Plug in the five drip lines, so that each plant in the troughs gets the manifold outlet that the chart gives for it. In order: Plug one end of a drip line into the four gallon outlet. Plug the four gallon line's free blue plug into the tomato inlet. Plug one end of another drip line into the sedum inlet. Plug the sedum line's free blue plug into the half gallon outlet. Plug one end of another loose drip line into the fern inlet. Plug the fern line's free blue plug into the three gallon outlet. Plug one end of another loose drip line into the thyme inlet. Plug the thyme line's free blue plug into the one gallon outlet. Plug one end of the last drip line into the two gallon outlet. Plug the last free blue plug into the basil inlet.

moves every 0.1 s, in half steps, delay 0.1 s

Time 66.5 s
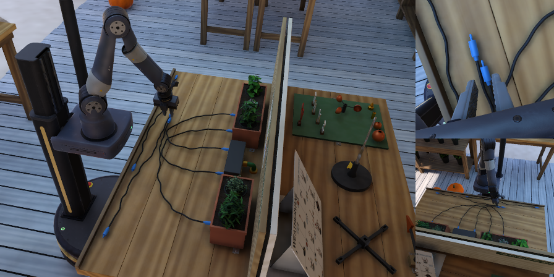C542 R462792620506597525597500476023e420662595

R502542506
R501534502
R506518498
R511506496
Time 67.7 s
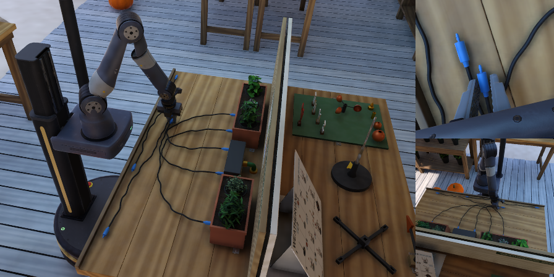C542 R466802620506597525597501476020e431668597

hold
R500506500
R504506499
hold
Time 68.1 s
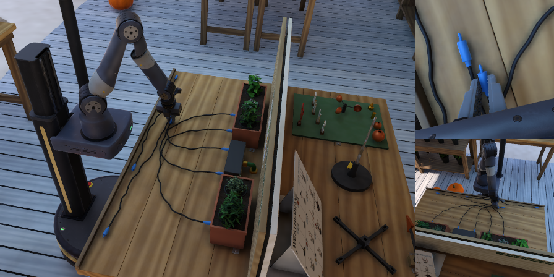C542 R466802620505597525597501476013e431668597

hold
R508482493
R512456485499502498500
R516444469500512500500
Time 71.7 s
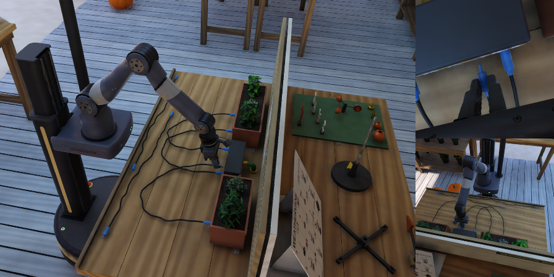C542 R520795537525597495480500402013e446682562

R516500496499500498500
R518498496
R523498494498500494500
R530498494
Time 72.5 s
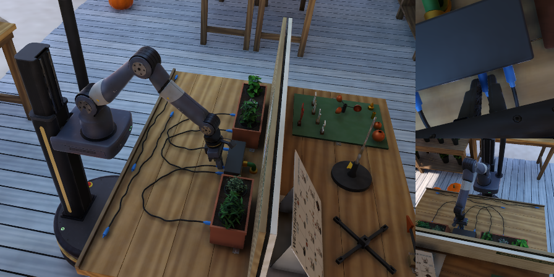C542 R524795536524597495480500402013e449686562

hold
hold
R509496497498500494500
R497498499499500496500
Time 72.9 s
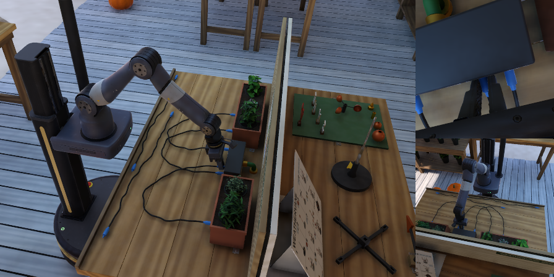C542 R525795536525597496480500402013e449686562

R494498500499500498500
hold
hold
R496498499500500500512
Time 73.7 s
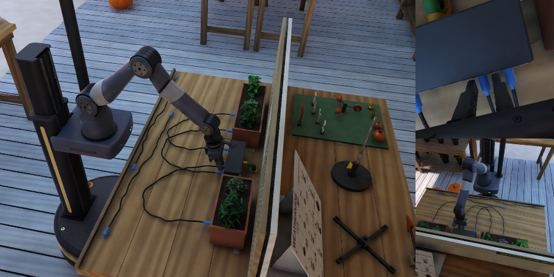C542 R524795536525597495480500402025e449685562

R498498501
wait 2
R477484500
R453468500500502500500
R430460489499512498500
R415462476500524500500
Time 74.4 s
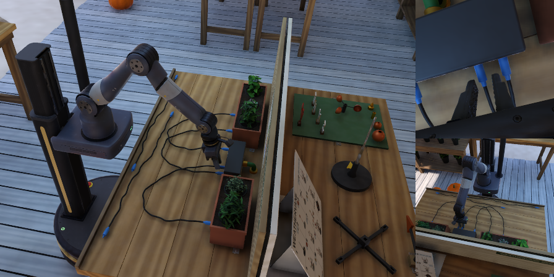C542 R521793536525597495480500402025e445681562

R407468461500532500500
R408476451500536500500
R409486442501538502500
R413492436501538502500
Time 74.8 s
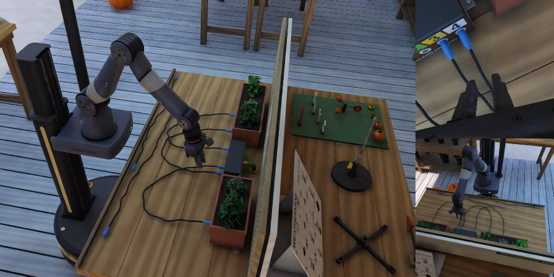C542 R501785528524596490459500409025e432671562

R419498434498538501500
R418500432498538501500
R417500430500538500500
R418500432500538500500
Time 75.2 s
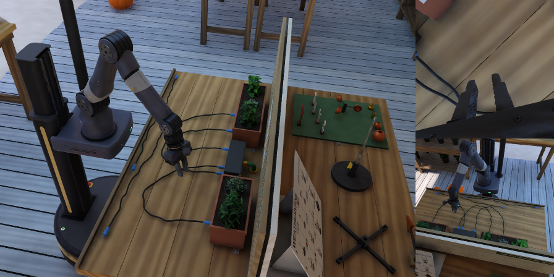C542 R485784516520597484438500422025e423668558

R418502432499538503500
R420502431499536503500
R418500432500536500500
R418500432500538500500
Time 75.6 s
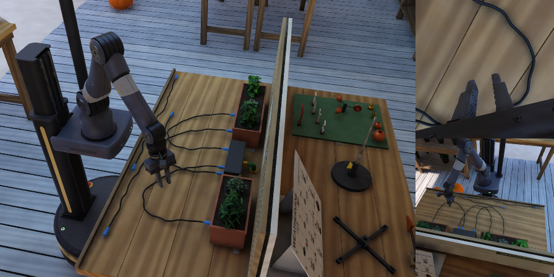C542 R465785499514597479416500445025e417667553

R420500431498538501500
R418502432498538501500
R416504433500538500500
R419504434501538502500
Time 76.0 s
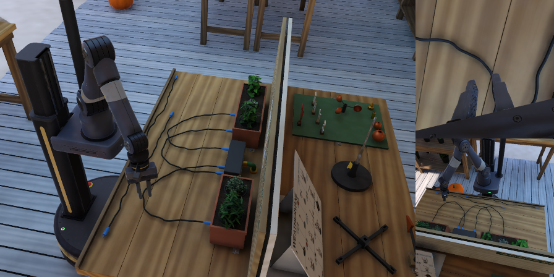C542 R449785486509597475405500468025e411667547

R420506431499538503500
R420510433498538501500
R422516437500536500500
R425520440500536500500
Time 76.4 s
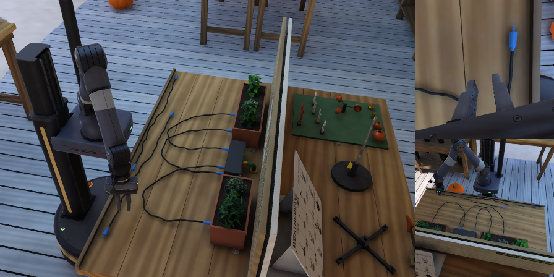C542 R429787470500597474400500499025e406670539

R440522452498534501500
R459520468498528501500
R479512484498516501500
hold
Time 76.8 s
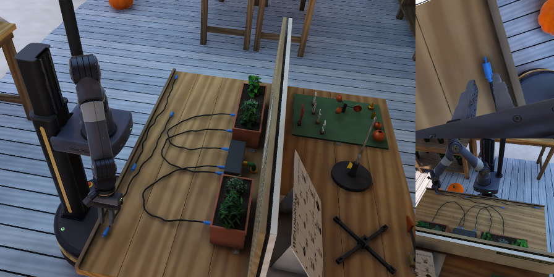C542 R417791460495597475402500522025e402675530

hold
hold
hold
hold
R501500502
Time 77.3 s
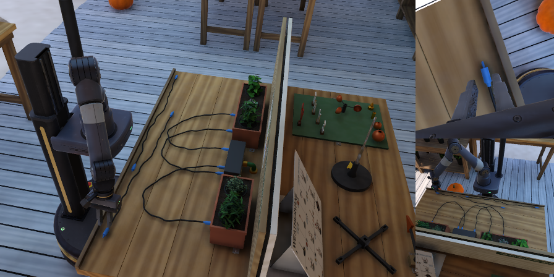C542 R415792458494597475403500526025e402676530

hold
R501500502
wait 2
R500514500
R497530499500502500500
R497536497
R497534499
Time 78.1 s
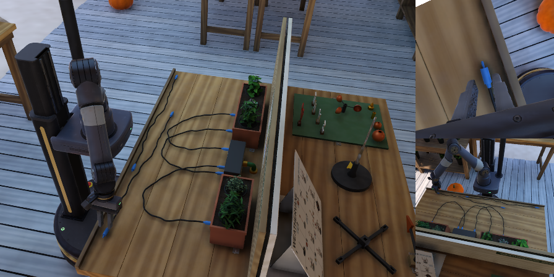C542 R416794458493597475403500526025e403677528

R500530500
R500526500
R500514500
R498502501500502500500
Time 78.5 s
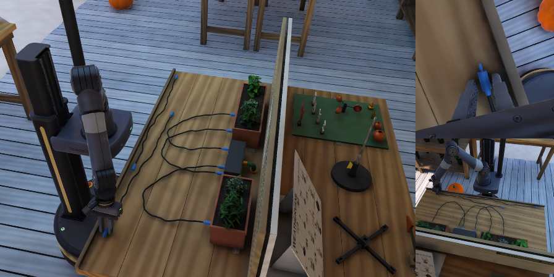C542 R415802458493597475404500527025e404681524

R499498503
R501498502500500500476
hold
hold
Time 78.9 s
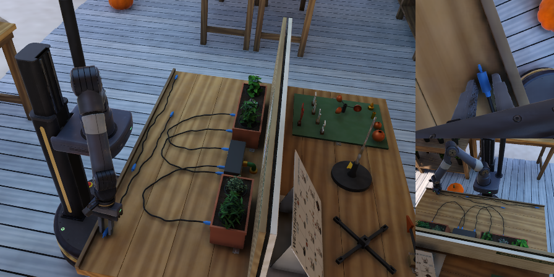C542 R415803458493597475404500527021e404681524

hold
hold
hold
R505474502
R513450508500498500500
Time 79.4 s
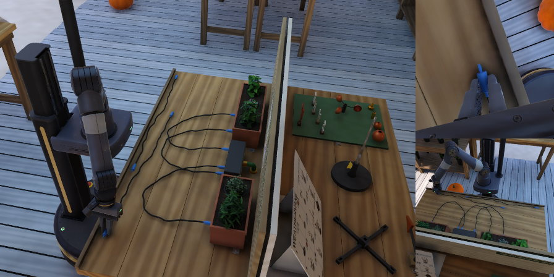C542 R415803458493597475404500527012e404681524

R530442517500488500500
R547450525500476500500
R563460533500468500500
R569474537500464500500
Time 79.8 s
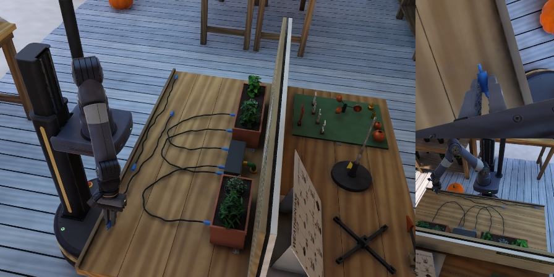C542 R421792461495597474402500518012e405675531

R571484538500462500500
R571492538502462499500
R576496540502462499500
R576500540500462500500
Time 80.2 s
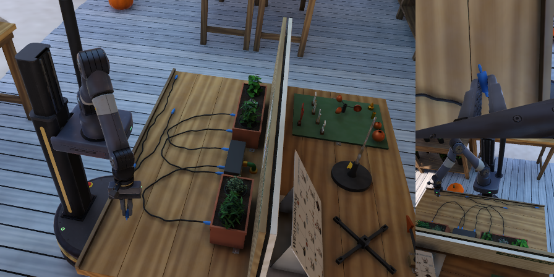C542 R437788469502597474400500491012e409672537

R574502539500462500500
R571502538502462499500
R572502540501464497500
R572502540499462498500
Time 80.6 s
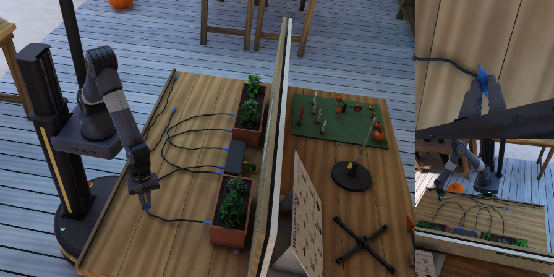C542 R453789477509597476407499463012e415672541

R572502540500462500500
R574502539500462500500
R574502541500462500500
R572502540502464499500
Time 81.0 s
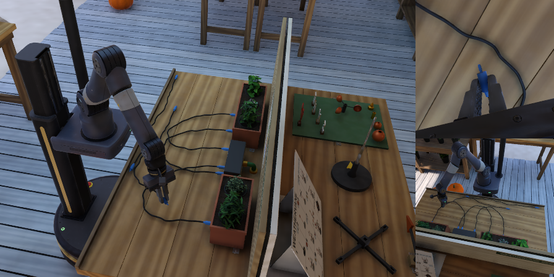C542 R469789486515597479421499438012e421674543

R571504538502462499500
R574506535499462498500
R575508532499462498500
R575510530500462500500
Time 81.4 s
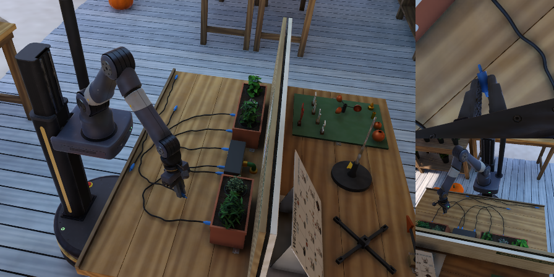C542 R486790494521597485442500419012e428677545

R575514524502464499500
R575516520502462499500
R563518509499466498500
R546516503499472498500
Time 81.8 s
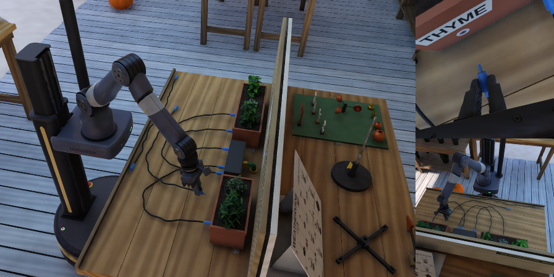C542 R502793499524597492467500406012e437683544

R523508500500484500500
hold
R498498501499500498500
hold
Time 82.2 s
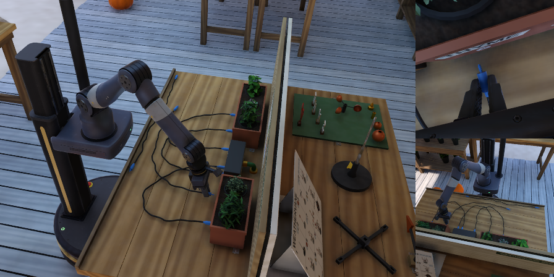C542 R509796499525597495480500402012e441688543

hold
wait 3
R496498499
hold
hold
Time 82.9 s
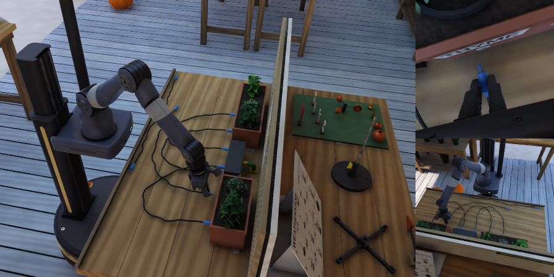C542 R509796499525597495480500402012e441688543

hold
R505498492
R511498483
R513498483
R514498486
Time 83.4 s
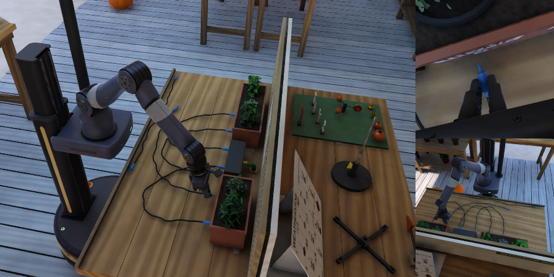C542 R510796497525597495480500402012e442689542

R514498491
R513498495
R516496496499500498500
R520498497
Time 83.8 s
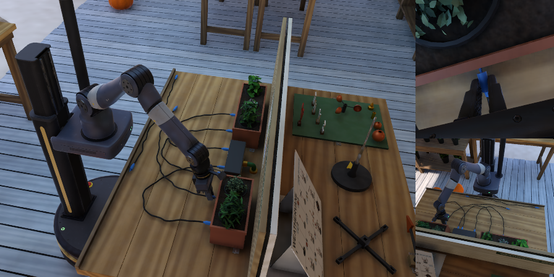C542 R513796495525597495480500402012e443692541

R524498496498500494500
R525498493
R528498494497500492500
R531498493
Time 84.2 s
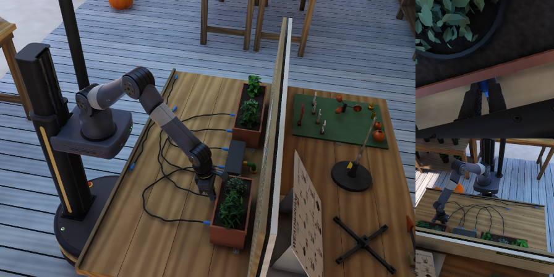C542 R515796495525597495480500402012e445693540

hold
R523498494
hold
hold
R509498497499500496500
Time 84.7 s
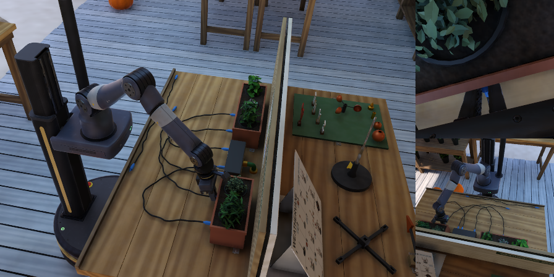C542 R516796494525597495480500402012e445694540

R497498499499500498500
R494498500500500500500
hold
hold
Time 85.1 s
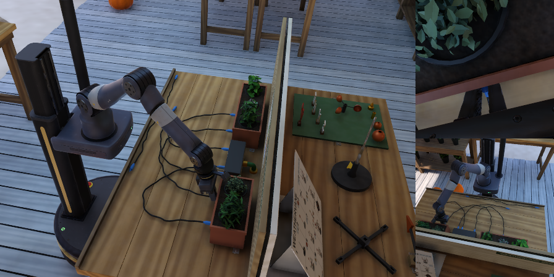C542 R516796494525597495480500402012e445693540

R496498501500500500512
hold
hold
hold
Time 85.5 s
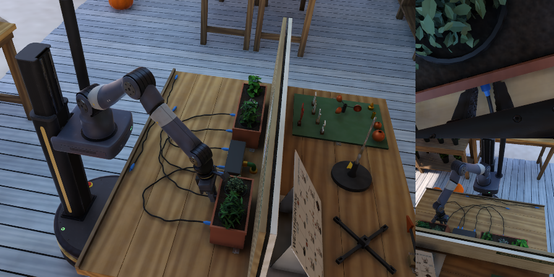C542 R516796494525597495480500402024e445693540

hold
hold
R479482507
R458466519
R443458542500492500500
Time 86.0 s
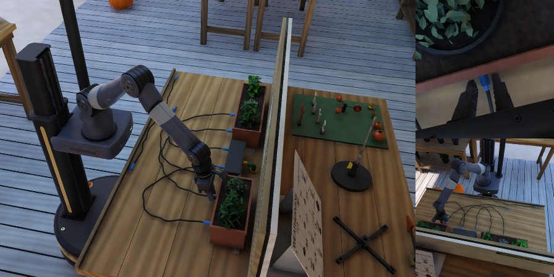C542 R513793495525597495480500402024e443692541

R440460562500482500500
R444464580500476500500
R451474592500474500500
R460486600501474502500
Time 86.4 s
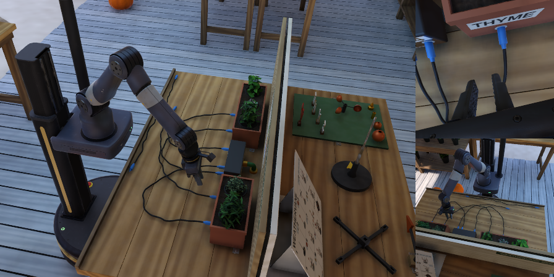C542 R502786507526596498491500400024e434678549

R465492604501472502500
R472496606500472500500
R474500603500474500500
R472500606503474501500
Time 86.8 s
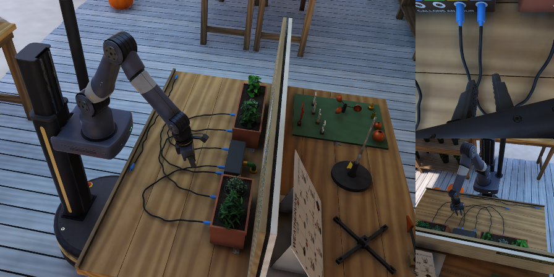C542 R494784532526597503514499401024e428670560

R474500605503472501500
R474500605500472500500
R474500605500472500500
R474500605502472499500
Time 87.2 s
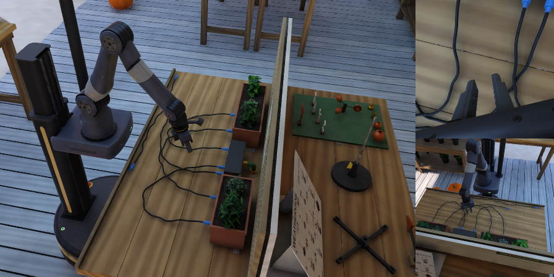C542 R489785555524597508534499406024e424665569

R474500605502472499500
R472500606500474500500
R472500606501474502500
R475502602503472501500
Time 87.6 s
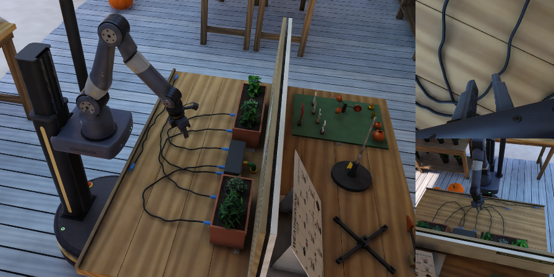C542 R483785578522597512552499414024e420662578

R474500605502472499500
R474500603502474499500
R474500605502472499500
R475502602500472500500
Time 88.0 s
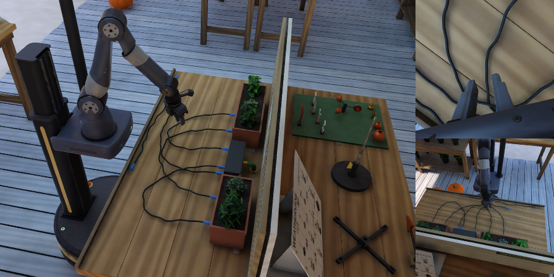C542 R478785598519597517566499425024e417661587

R475502601501474502500
R474506603503474501500
R474510603502472499500
R475516601502472499500
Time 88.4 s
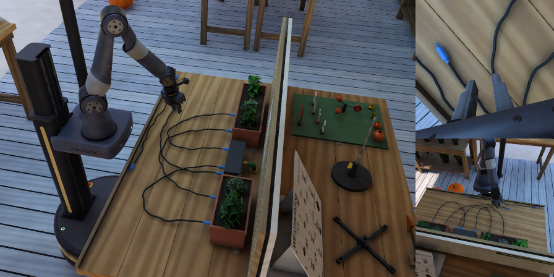C542 R473786621515597520580500440024e417661595

R478520593502474499500
R482522574503476501500
R487520552501480502500
R494512525500488500500
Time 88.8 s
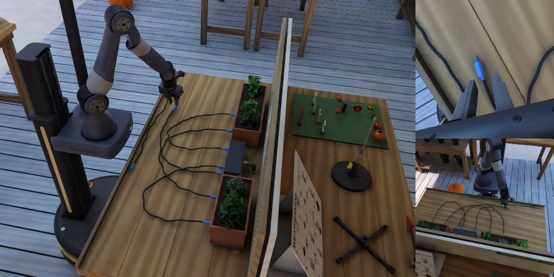C542 R468791641511597523590500457024e420664605

hold
hold
hold
hold
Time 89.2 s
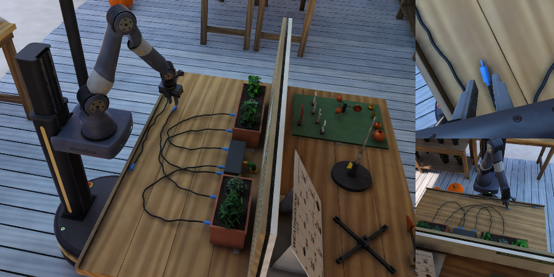C542 R467792644510597523593500462024e422665607

hold
R501498496
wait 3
R501514502
R501530504
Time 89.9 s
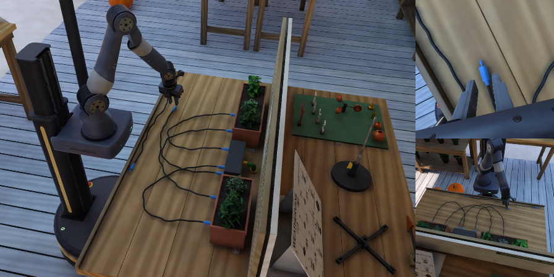C542 R468792644510597523593500462024e422665607

R501538504
R499536503
R498532501
R500526500
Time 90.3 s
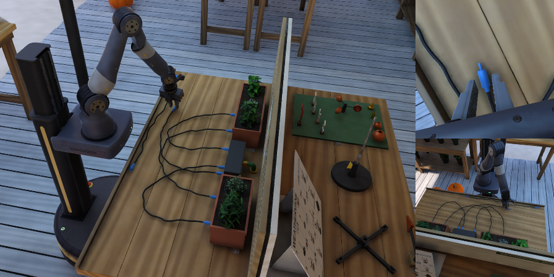C542 R468799645510597523593500462024e427669610

R499512498
hold
hold
R499498498500500500476
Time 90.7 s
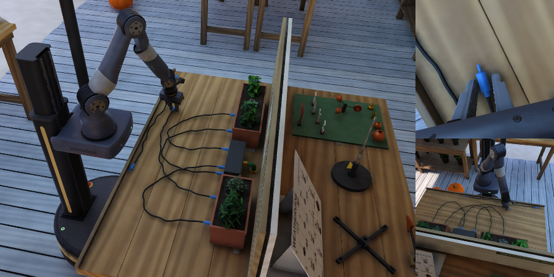C542 R468803645510597523593500462024e430671612

hold
hold
hold
hold
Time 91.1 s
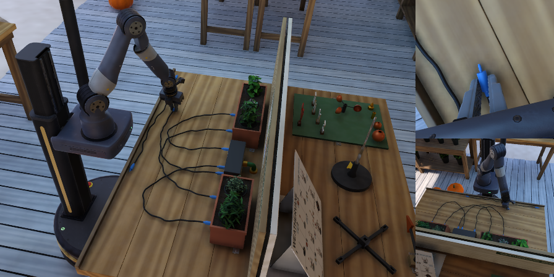C542 R468803645510597523593500462013e430671612

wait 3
R502474493
R507450485502502499500
R518438462502512499500
R531444438500524500500
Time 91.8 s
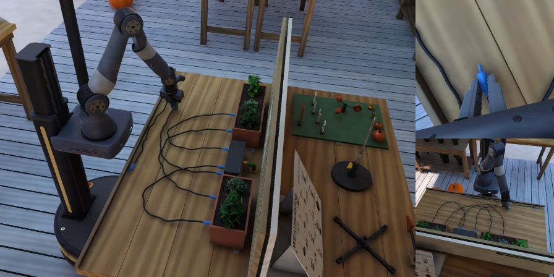C542 R469798643510597524592500462012e426668609

R540458422500532500500
R545474413500538500500
R546488409498540501500
R546496409498538501500
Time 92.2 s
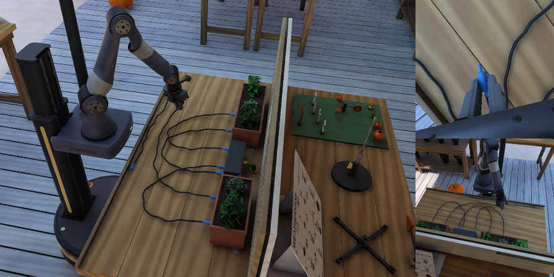C542 R477789628515596522582500442012e422664599

R546502409499538498500
R546502409499538498500
R545502407498540501500
R546504409498538501500
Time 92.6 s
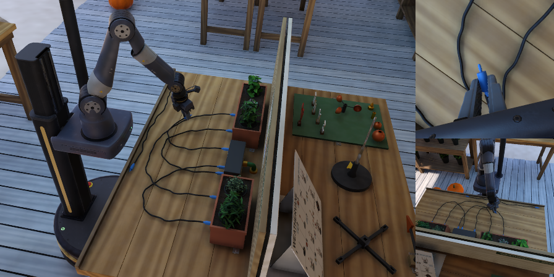C542 R487789608520596517562500421012e425664591

R546504409499538498500
R545502407499540498500
R546504409500540500500
R548506410498538501500
